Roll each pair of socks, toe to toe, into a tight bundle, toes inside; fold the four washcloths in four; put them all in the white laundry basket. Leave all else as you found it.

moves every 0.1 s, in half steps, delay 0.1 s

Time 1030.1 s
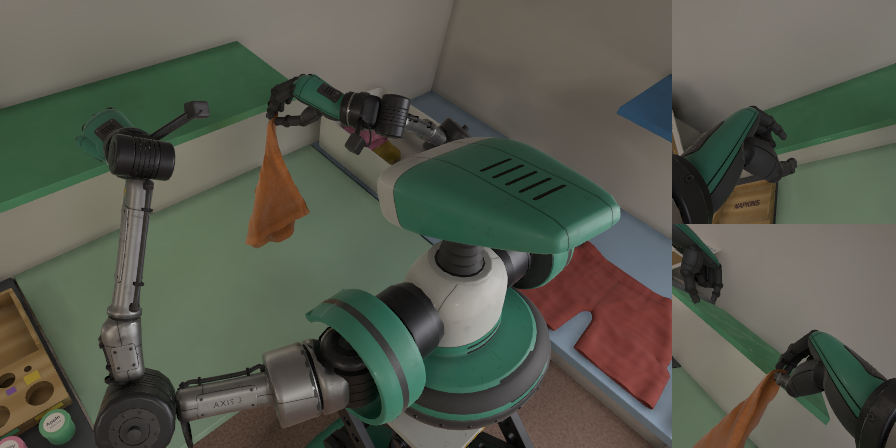C546 R484637448433569526436428528001t516540623i521556625m504555625r488551622l472553609e580671479 L427634412489587548572540444019t515477624i515429625m507456574r490459566l478461559e449665317

hold
hold
hold
hold
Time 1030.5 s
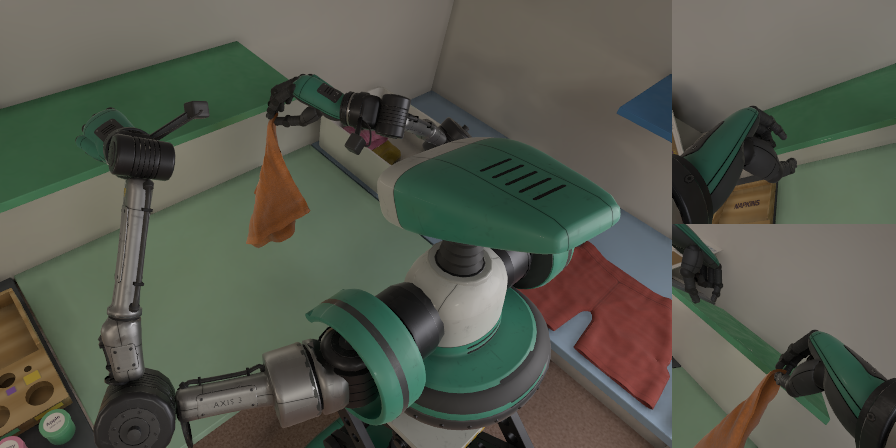C546 R484637448433569526436428528001t516540623i521556625m504555625r488551622l472553609e580671479 L427634412489587548572540444019t515477624i515429625m507456574r490459566l478461559e449665317

hold
hold
hold
hold
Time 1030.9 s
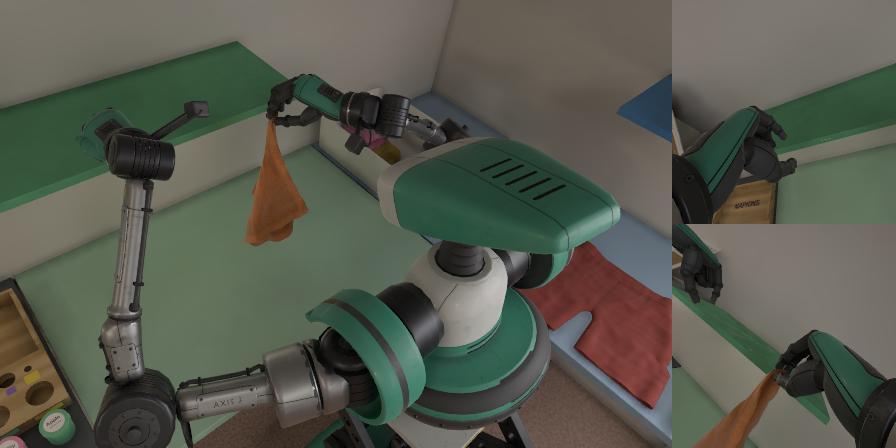C546 R484637448433569526436428528001t516540623i521556625m504555625r488551622l472553609e580671479 L427634412489587548572540444019t515477624i515429625m507456574r490459566l478461559e449665317

hold
hold
hold
hold
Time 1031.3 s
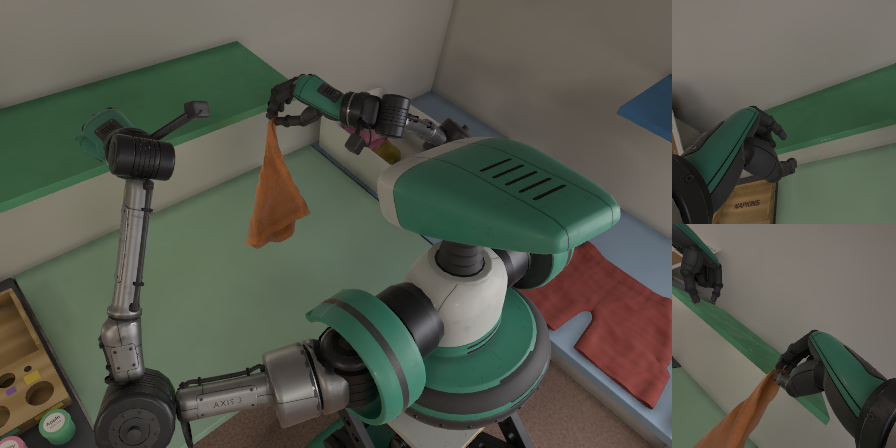C546 R484637448433569526436428528001t516540623i521556625m504555625r488551622l472553609e580671479 L427634412489587548572540444019t515477624i515429625m507456574r490459566l478461559e449665317

hold
hold
hold
hold
